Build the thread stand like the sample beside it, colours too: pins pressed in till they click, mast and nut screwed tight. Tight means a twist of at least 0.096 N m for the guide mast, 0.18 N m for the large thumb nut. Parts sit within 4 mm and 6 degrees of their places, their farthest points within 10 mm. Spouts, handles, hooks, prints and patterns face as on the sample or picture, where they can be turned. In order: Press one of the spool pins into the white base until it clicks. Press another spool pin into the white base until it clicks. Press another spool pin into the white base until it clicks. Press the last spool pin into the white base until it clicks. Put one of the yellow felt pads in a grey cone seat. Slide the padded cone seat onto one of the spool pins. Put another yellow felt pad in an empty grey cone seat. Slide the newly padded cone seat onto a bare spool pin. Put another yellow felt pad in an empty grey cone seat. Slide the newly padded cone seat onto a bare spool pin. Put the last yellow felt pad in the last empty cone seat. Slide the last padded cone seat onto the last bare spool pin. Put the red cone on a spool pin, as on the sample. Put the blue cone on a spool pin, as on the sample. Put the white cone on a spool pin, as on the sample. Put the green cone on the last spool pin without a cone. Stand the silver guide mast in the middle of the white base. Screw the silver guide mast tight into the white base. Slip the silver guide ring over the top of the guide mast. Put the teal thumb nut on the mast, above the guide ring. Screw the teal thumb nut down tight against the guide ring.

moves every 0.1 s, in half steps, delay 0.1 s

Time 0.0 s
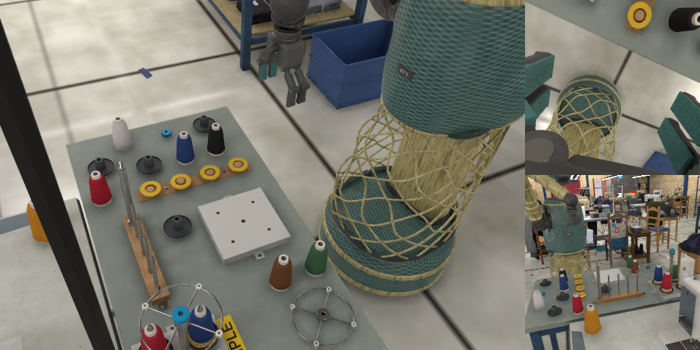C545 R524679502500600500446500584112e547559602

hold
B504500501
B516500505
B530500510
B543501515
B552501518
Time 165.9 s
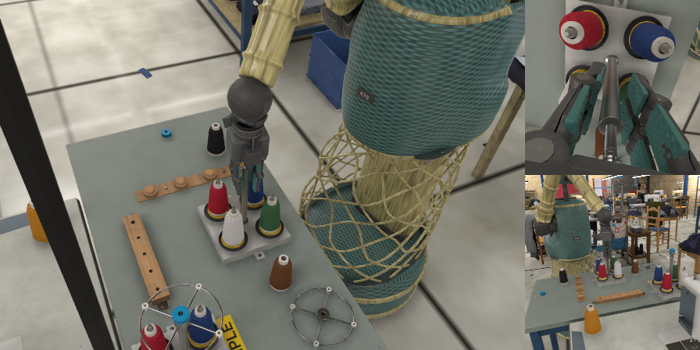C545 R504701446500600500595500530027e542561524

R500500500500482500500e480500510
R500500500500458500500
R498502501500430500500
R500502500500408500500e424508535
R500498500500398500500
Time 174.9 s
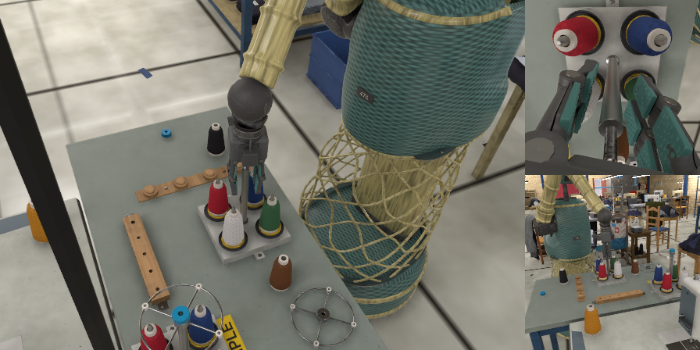C545 R504701446499600500599501514040e545561523

R500434500e509476536
R502412499502498499500
R509402491502492499500
R520410476500486500500
R534438455500478500500
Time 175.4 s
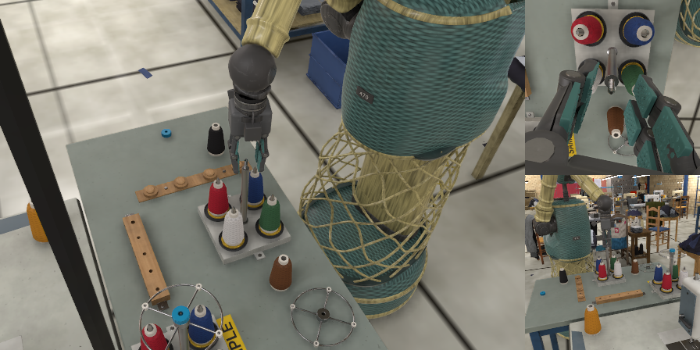C545 R506679443499600500598501519040e550554533

R544472438502468499508e494508485
R550504429502464499500e464522474
R552524428499462498500e451530469
R551536431499462498500e464536457
R553544430499462498500e474540447
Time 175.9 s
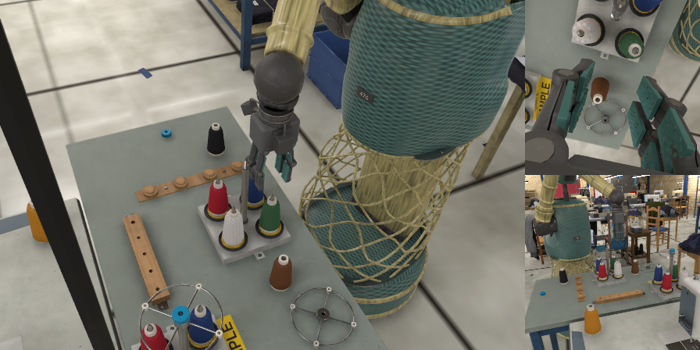C545 R519679425500600501587500550048e543560525

R555552429500462500500e457548444
R553558430500462500500e459554443
R550564432499464498500e460562440
R552568433499464498500e460568438
R552570433497464500500e470570435
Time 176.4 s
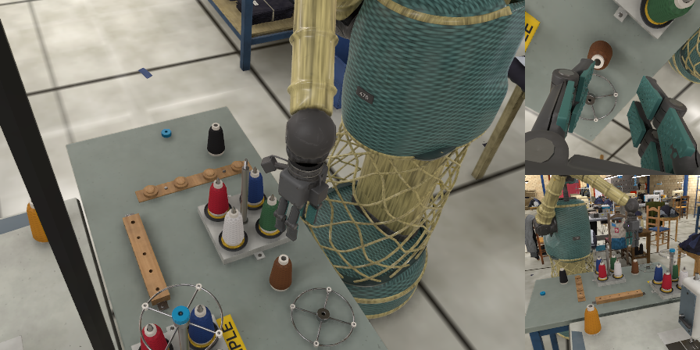C545 R533695406500600501564499577048e533576508

R549574435498464501500e468578435
R549578438500466500500e469584436
R546582440499468498500e463594438
R542584445497470500500e456604446
R535580453497474500500e459602453
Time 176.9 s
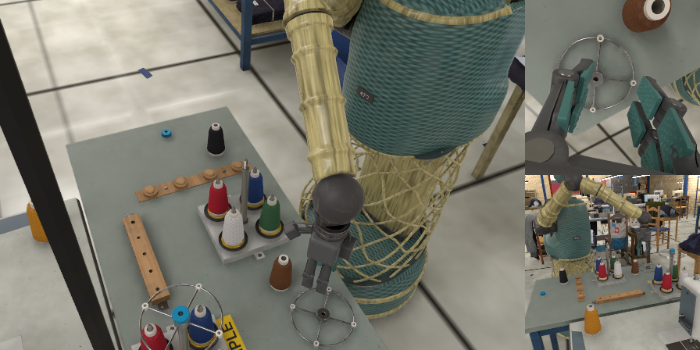C545 R546716389500600501537499593048e524600491

R522566469499484498500e468580466
R512544486500492500500e483548480
R505522496e494520492
hold
R500500500
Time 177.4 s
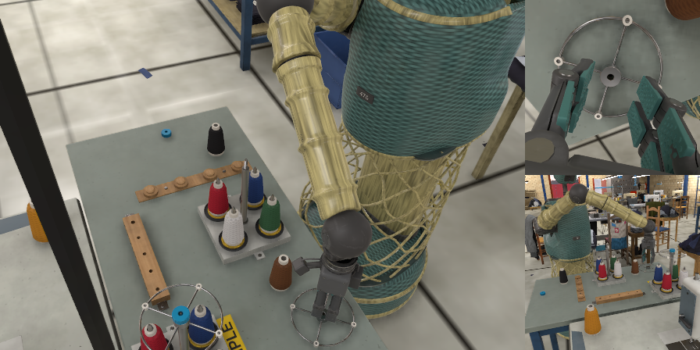C545 R549726385500600501529499596048e520612486

hold
R500502500
R500516500498498501500
R499532498
R499544498e484534492
R499544498e471544494
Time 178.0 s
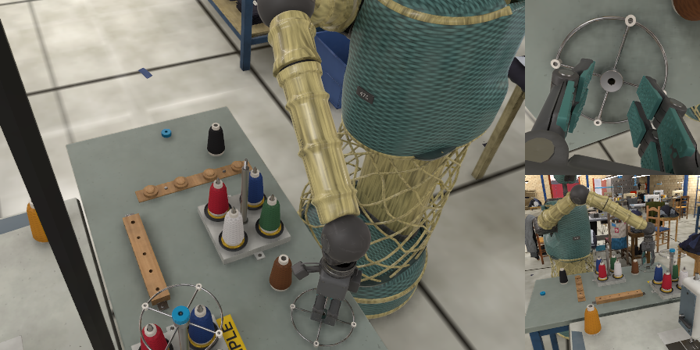C545 R549732384499600501528500596048e519616485

R498534501e479534495
R500520500
R503508500
hold
hold
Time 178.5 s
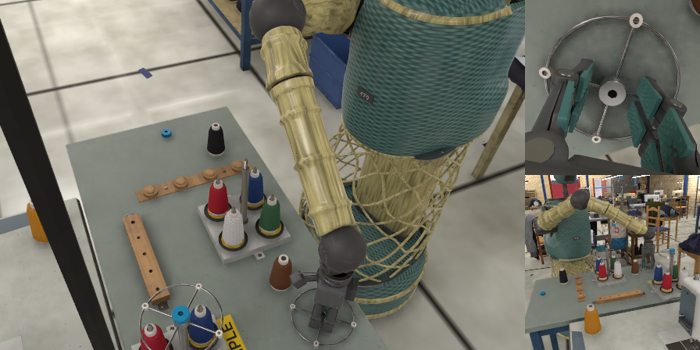C545 R549738385500600500528500596048e517621484

R500500500500500500474
hold
hold
hold
hold
hold
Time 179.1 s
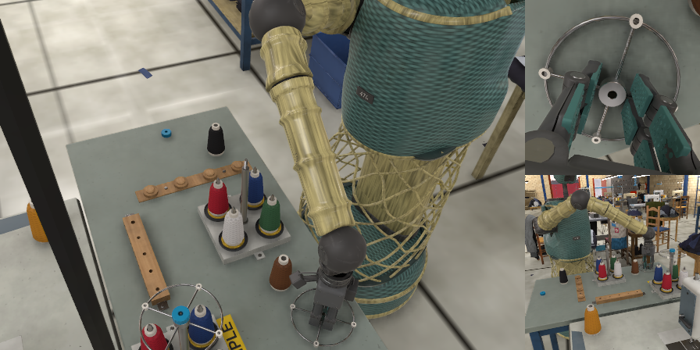C545 R549737385500600500528500596025e517621484

R500500500500500500495
R500498500500500500494
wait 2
R500496500
R500486500
R501460502
